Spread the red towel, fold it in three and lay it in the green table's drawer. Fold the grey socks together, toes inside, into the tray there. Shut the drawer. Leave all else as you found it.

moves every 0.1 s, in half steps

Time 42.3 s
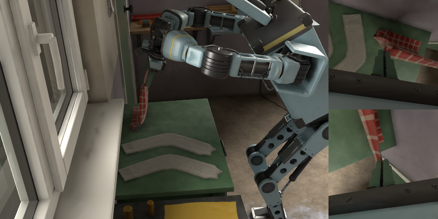C529 R468689686464593499407464501003e533647750 L470686634464593499494498600002e537639571

R584568502500500490500e511526538 L588572502500500490500e509524462
R584572502500500490500e509530534 L588572502498500490500e507524466
R582570502500500490500e509528528 L588572502500500490500e507524474
R582568502500502490500 L586572502500500490500e502528478
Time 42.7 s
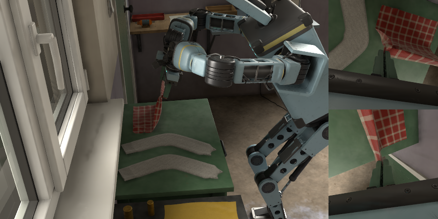C529 R488706686470595499405470501003e535653757 L491703634470596500494498600002e539644564

R578564502500502490500 L584570502500500490500e502528486
R574562502500500490500 L580566502500500490500e502528486
R570558503500500488500 L576562504500500490500e500526492
R570554501500500488500 L576560504500500488500
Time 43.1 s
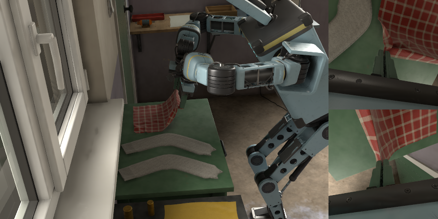C529 R504719687477597500403477501003e537659761 L508717635477597500494498600002e539650561

R568552501500500488500 L574558502500500488500
R566552501500500488500 L572556501500500488500
R560550501500500484500 L566552501500500484500
R552544501500500482500 L558548503500500482500e498524502
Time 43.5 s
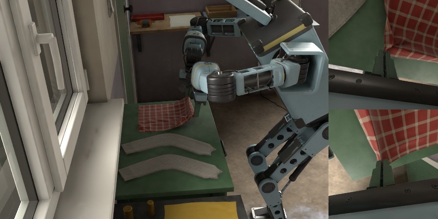C529 R518730687486599500401486501003e538666763 L524729635486599500494499600002e539657560

R536538501500500480500 L538540501500500480500
R518534500500500482500 L518534500500500482500
R504526500500500486500 L504526500500500486500
R498516500 L496516500
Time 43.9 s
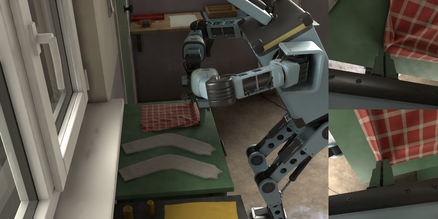C529 R523737687499600500400499501003e538670762 L529737636499600501494499600002e539661561

R498508502500500498500 L496508500500500498500
hold
hold
hold
R500504500 L502500500
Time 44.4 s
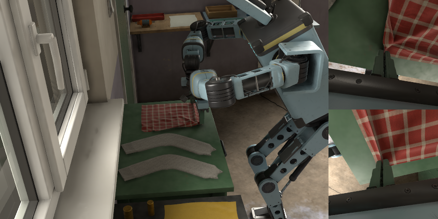C529 R523738687500600500400500501003e538671762 L529738636500600501494499600002e539662561

R500508500500500500513 L504500500498500500526
R502510500 L506502500
R504508500 L506502500
R508506500 L504502502
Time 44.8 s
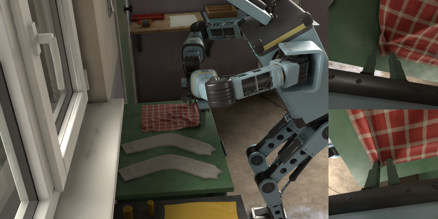C529 R523740687500600500400500501015e538672762 L530738636500600500494500600028e539662561

R510504500500500500513 L502502502
R512504500 L500504502
R512504500 L498508500
R510504500 L498508490
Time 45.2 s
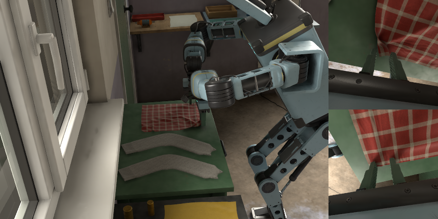C529 R525740687500600500400500502028e538672762 L530739636500600500494500600028e538663562

R506504500 L500506476
R504504500 L501502458
R504500500 L501498448
R502484500e496484498 L499480454
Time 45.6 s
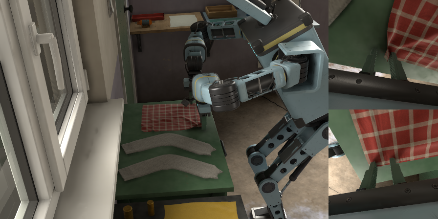C529 R526740687500600500400500502028e539672762 L530740628500600500494500600028e542663554

R500462500 L497460468e519470468
R492446500 L488446484500506500500e510462484
R480444500 L476444494500514500500
R458462499 L456462501500528500500
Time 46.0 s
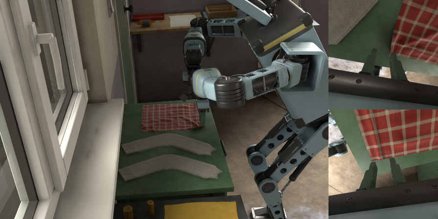C529 R524730688500600500400500501028e538666763 L527729624500600500499500600028e545656550

R438482499 L436484505500542500500
R428496501 L426496506500552500500
R424500502 L422500506500556500500
R424500500500498500500 L422500508502556500500e481498532
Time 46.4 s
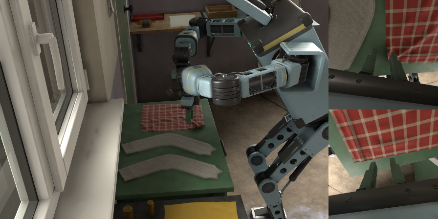C529 R512727687500600500400500501028e536665759 L515727624500600500529500596028e542656555

R424500500 L422500508502554502500
R422498500e489494472 L422498506500556502500
R424500502e487494468 L424500506500556502500
R424498500498500502500e485498462 L424500506502556502500
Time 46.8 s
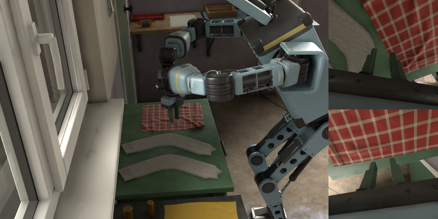C529 R493727687501600500400501500028e533664752 L495727626500600501568499573028e538657563

R424500500e487502460 L424502506500556502500
R424498500 L422498506500556502500
R424500502 L424500506500556502500
R424500500 L422502506502554502500
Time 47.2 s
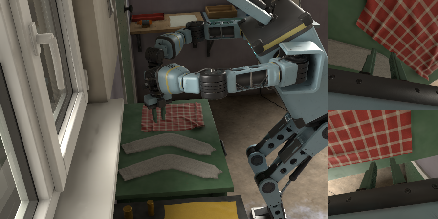C529 R477727687500600499400500500028e530665742 L479727628501600501592499539028e534659574

R428498501 L426500506500552502500
R444500501 L442500507500542502500
R460500501 L460500505500530502500
R480500500 L478500502500516502500
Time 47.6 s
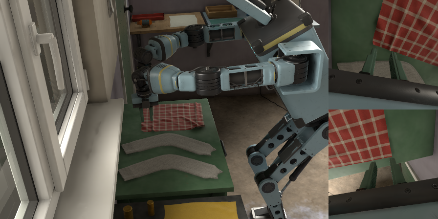C529 R464727688501600499400501500028e528666730 L466727629501600501600499509028e531662588

L492500500500506502500
R498498500500500500500
hold
hold
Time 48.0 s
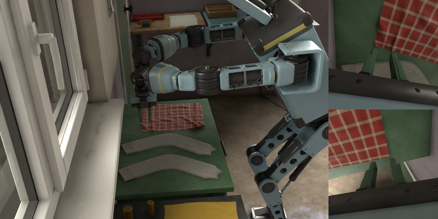C529 R463727687500600498400500500028e528666728 L465727629500600501600500507028e531663589

R502510500 L500510500
R502522502 L500524500
R504536502 L500540500
R504544504500500502500 L498548500
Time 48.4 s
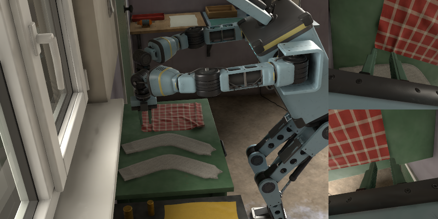C529 R463731688500600498400500500028e528668728 L465732629500600501600500507028e531665589

R504546504 L498548502
R502540502 L500542502e502516510
R502528500 L500530500
R500518500e500502496 L498516498500500502500
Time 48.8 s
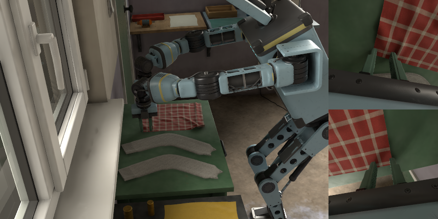C529 R464740688500600498400500500028e529673729 L465740629500600501600500507028e531669592

L500508500
R500506500500500500497
R498506500500500500490
hold
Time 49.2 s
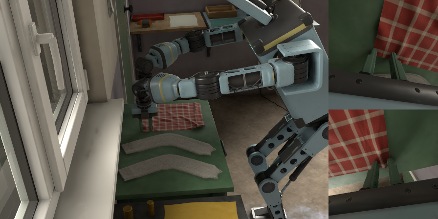C529 R464740688500600498400500500019e529672728 L465740629499600501600501507028e531669591

R498506500500500500509
hold
hold
hold
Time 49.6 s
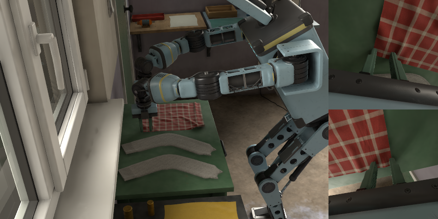C529 R464740688500600498400500500027e529672728 L465740629499600501600500507028e531669591

R504506500500502500490 L504508500500504500490
R508506500500506500490 L508508500500506500490
R510506500500508500490 L510508500500506500490
R508506500500508500491 L510508498500506500491
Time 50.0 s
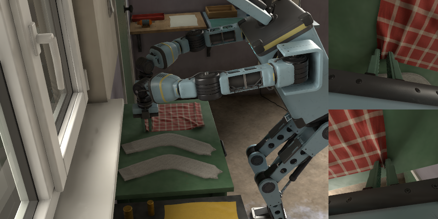C529 R466740688499600498400500504011e529672730 L466740630499600502600501503016e531669590

R508506500500506500495 L510508498500508500492
R508506500500506500500 L510508498500508500500
R506506500
R504506500500502498500
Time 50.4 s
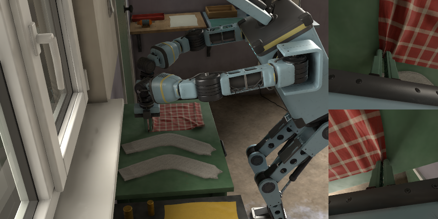C529 R467740688499600498400499508004e529672732 L468740630499600502600501499007e531669587

L502508500
hold
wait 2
R502504500 L502506500
R502502500 L502504500
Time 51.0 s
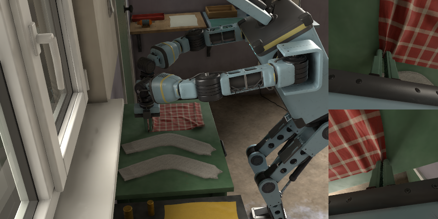C529 R467740688500600498400500508003e529672732 L468740630499600502600501499007e532669587

R506496500 L506498500
R524478500 L524480498
R544456499 L544456499500500498495
R562436499 L562436499
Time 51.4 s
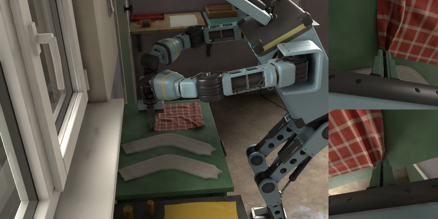C529 R474734688499600498400500508003e530670739 L474734629500600502600500499002e532666581

R574428498e511458564 L572428499500500500500e515448432
R578424500e513454560 L576424498e519446438
R580424500e515458552 L576424500e521450446
R578422498e515460544 L576424500e521454456
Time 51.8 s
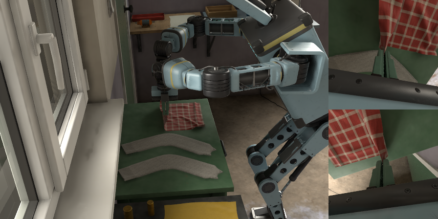C529 R491717688499600498400499508003e533661752 L490719629499600502600501499002e536655567

R578424500 L576426500e521456460
R578422500 L576424500
R580426498 L576430500
R578452498 L574454500
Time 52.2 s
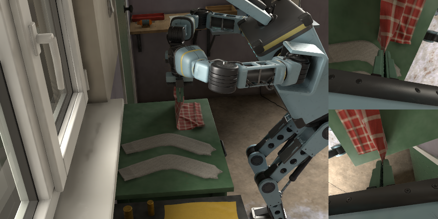C529 R507702688499600499400499508003e536653759 L507703629499600502600501499002e541646559

R574484498498500498500 L570484499
R568520499e510506520 L568518499e510500478
R566544499e508514516 L564542499e508510480
R566554499 L564554499e504518486
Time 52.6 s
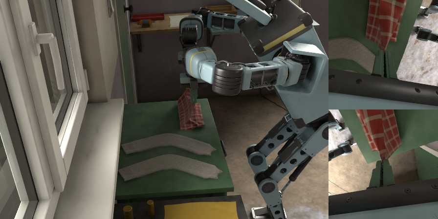C529 R522707688499600498400499508003e538653764 L521709629499600502600501499002e544646554

R566556499 L564556499
R568556499 L564554499
R566556497 L564552499
R556548499 L554546499
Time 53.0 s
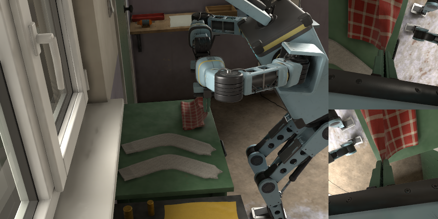C529 R537719688499600498400500508003e539660766 L535720628500600502600500499002e544651551

R540540501 L538540501
R500526500 L502526502
R462514501 L466514499
R438510501e498496494 L440510499e494500510
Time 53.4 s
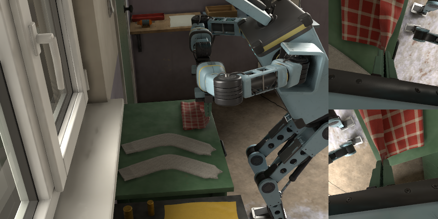C529 R534724688500600498400500508003e539664766 L533725629500600502600500499002e544655552

R428514501 L432512501
R428520503 L434518501
R434530503 L438526501
R440532501 L442530501
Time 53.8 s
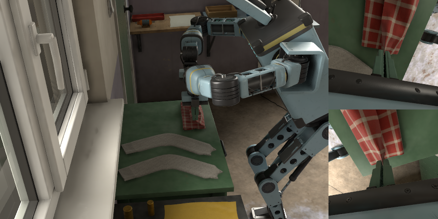C529 R520729688500600498400500508003e538665764 L519729629500600502600500499002e542657555

R448534501 L450532499
R468536501 L472532499
R490536502 L492532500
R504532500502500502500 L504530500e498508504
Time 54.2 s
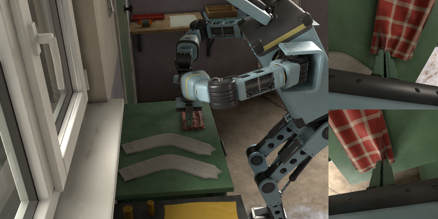C529 R514736688500600498400500508003e538669762 L514736629500600502600500499002e541661557

R508524500 L508524500
R506514500 L506514500
R502504500
Re498492498
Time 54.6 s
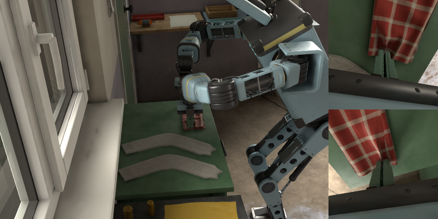C529 R515739688499600498400500508003e538671761 L515739629500600502600500499002e541662557

hold
hold
R500502500 L500502500
R500504500500500500514 L498504500500500500515
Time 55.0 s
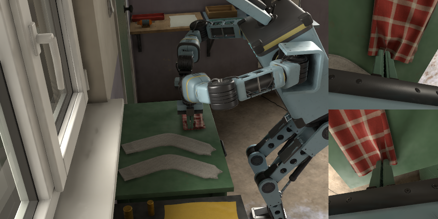C529 R515739688499600499400500508003e537670761 L515739629500600502600500499002e541662557

R496506500 L496506500
R492506500500500500527 L492506500500500500518
R488506500 L488504500
R486506502 L486502502
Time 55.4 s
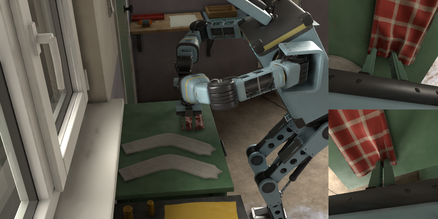C529 R513739688499600499400499508012e537670761 L513740629500600502600500499030e540663558

R486506502 L488502500
R490504500 L490500500
R496490500 L494486500
R496474502 L496470498
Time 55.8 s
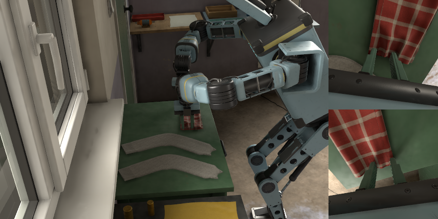C529 R512738688500600499400500508030e537670760 L512738629500600502600500499030e540662559

R498462506498500500500 L500458488502492502500
R502458514496502500500 L504458478502484502500
R504462522494502500500 L505464464504474502500
R503470530494502500500 L505470452506468502500
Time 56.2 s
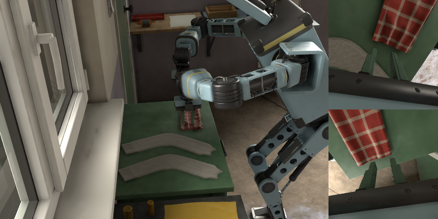C529 R512730691500600496400500509030e539666765 L512731624498600503599502510030e543659553

R503474532494504500500 L507474446508464502500e539484447
R503476532492504502500 L507474446506464502500
R503476534492504502500 L507474448506464502500
R503476534494504500500 L507476448506464502500
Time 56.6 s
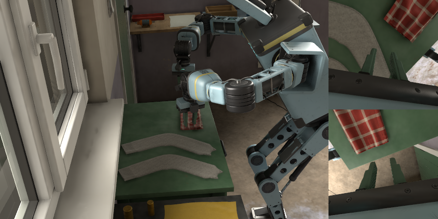C529 R513724699498599490401500512030e545664773 L514724611494599508592502539030e552656541

R503474532494502500500 L505476446506464502500
R503476532492502500500 L505476446506464502500
R503476532492504500500e529486535 L507474448506464502500
R503476532494504500500 L507474450506466502500
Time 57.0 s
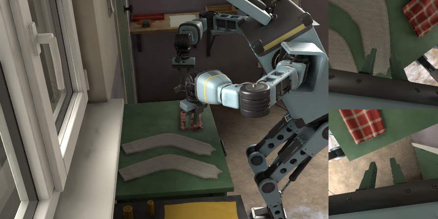C529 R513719706498599485401500515030e551662781 L515719600490599511578501563030e563655531

R501480526496502500500 L505480458506472502500
R502486518496502500500 L503486470504480500500e530492479
R500494510 L502494484502490500500
hold
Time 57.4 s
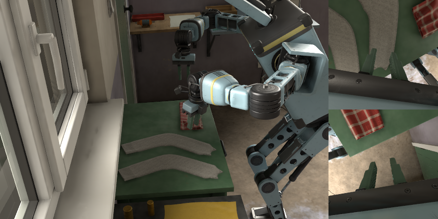C529 R514717709498598483401501516030e554661785 L516716594488598512570500572030e570654527

hold
hold
B499500500
B493503500
B482509500
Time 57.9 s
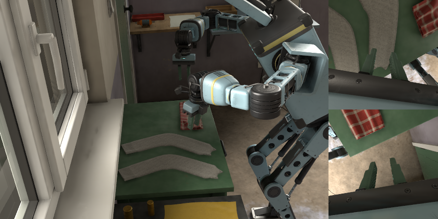C529 R515717709498598482401501516030e555661784 L517716594488599512570500572030e571654526

B469515501
B457519501
B449522501
B445525501
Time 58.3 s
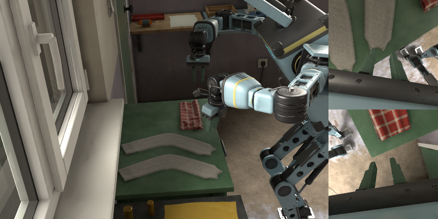C529 R534716700498598483401501515030e572661777 L537716585487599512569500572030e588654519

B445525501
B448523501
B454520501
B464516501
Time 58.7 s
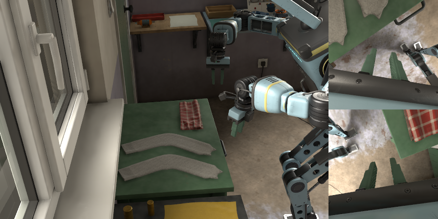C529 R557716690498598483401500515030e594661767 L559716576487598512569500572030e611654509

B476511501
B489505500
hold
hold
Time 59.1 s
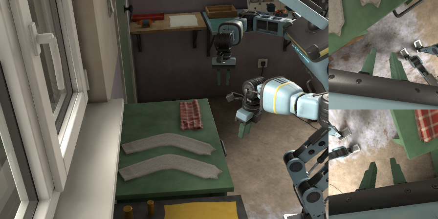C529 R561716688498598483401500515030e601661764 L564716573487598512569500572030e618654506

hold
hold
hold
hold
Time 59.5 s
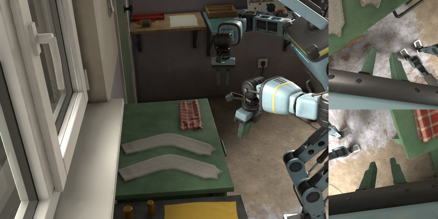C529 R560716689498598483401500515030e601661764 L563716574487598512569500572030e618654506

hold
R500506486500498504503
R501514466502498510500
R502526440502496518500
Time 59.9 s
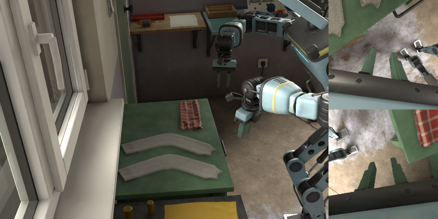C529 R560718684493598483401495514033e599662763 L563716574487598512569500572030e618654506

R504534418501494526500
R505538404501494530500
R505538400503494532500e446522425
R505542398503494532500e446526417
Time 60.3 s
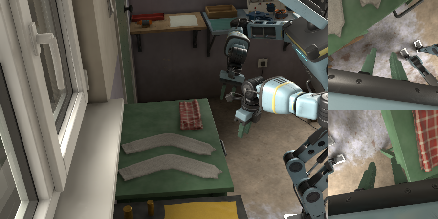C529 R561727664472595484404474509033e589667750 L563716574487598512569500572030e618654506

R505540398501492534500e452534409
R505540398501492534500e459540401
R505538398501494532500e465542393
R505538398501494532500e473542389
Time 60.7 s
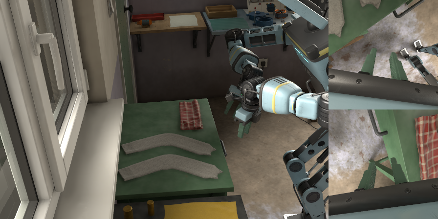C529 R562736642452586483413452505033e580675729 L563716574487599512569500572030e618654506

R505538398503492534500
R503536400503492532500
R501540406501494530500
R488546426501496524500
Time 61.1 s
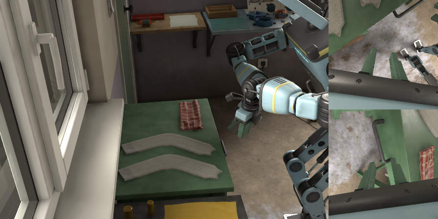C529 R563744621434573482426433500033e578684705 L563716574487598512569500572030e618654506

R473552445502496516500e512528440
R459554467e509520464
R452552483e508518482
R458544493500500500500
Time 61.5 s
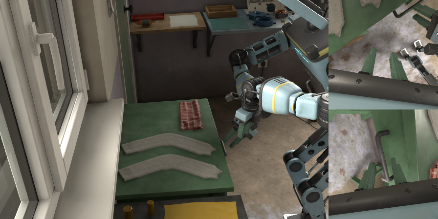C529 R554755614431570482429429499033e580690695 L563716574487598512569500572030e618654506

R464534495
R474526495
R484516498
R494506498
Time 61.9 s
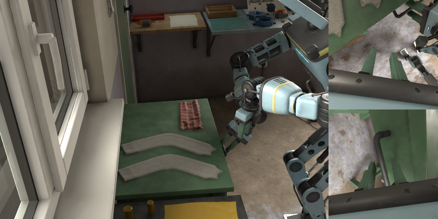C529 R550760613431570482429429499033e582692694 L563716574487598512569500572030e618654506

R498502500
hold
R498500502500500500467
hold
hold
